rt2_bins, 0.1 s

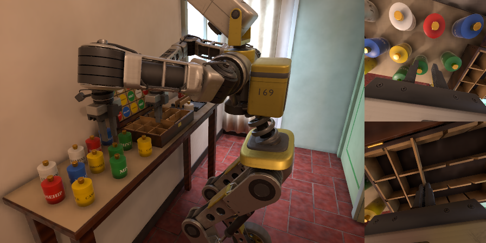R 367 17 61, 1 0 -100, -1 -100 0, 3. L 406 277 96, 0 0 -100, -1 -100 0, 34. Base. Camera -134 808 436, 41 -83 -39, -90 -43 -3

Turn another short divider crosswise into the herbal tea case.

0 128 128 126 128 128 128 255 128 128 128 128 128 128 176 128 128 128
